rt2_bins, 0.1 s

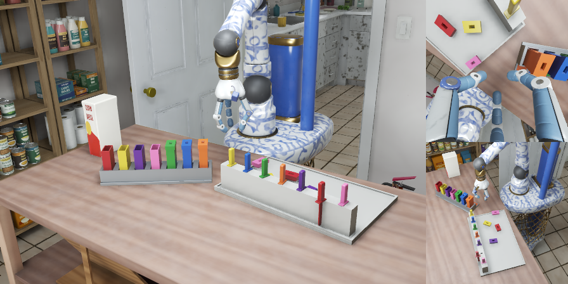R 395 111 1123, 0 5 -100, 24 -97 -5, 42, tips 0 -30 146, 26 14 146, -25 14 146. Base. Camera 1478 846 1611, -74 -55 -38, -59 81 -4

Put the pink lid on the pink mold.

0 117 139 117 127 127 130 179 128 128 128 128 128 128 128 128 128 128 128 128
